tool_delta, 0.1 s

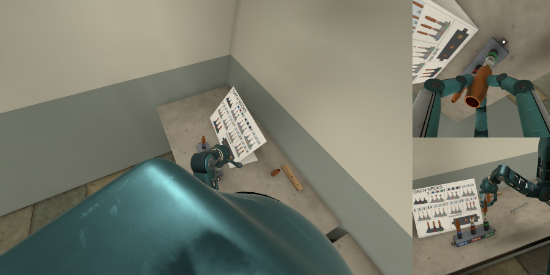R 53 654 280, 3 96 28, -83 18 -53, 26, tips 0 -24 152, 17 10 151, -18 10 153. Base. Camera 867, 0 85 53, 100 0 0

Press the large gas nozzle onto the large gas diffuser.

R506504521500500500485t500511496i495494497m511487493 B500500500
